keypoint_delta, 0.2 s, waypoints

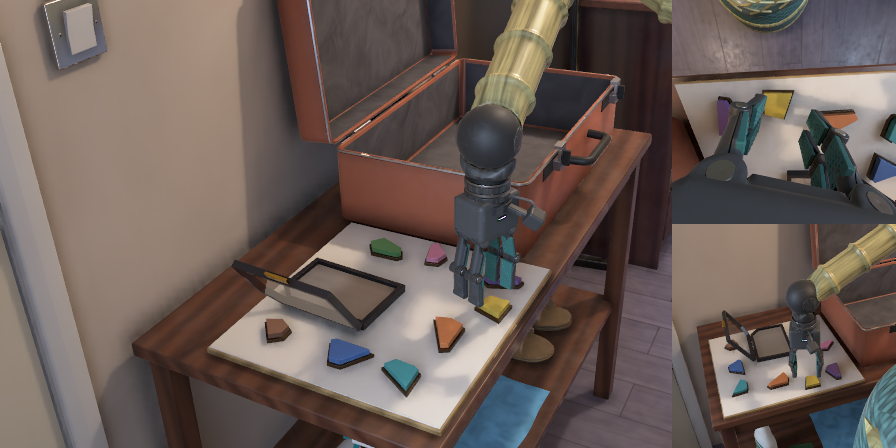R 174 679 1028, -1 100 0, -78 -1 -63, 55. Camera 748, -3 48 87, 100 7 0

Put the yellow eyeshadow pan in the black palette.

R511511504496500497503500503
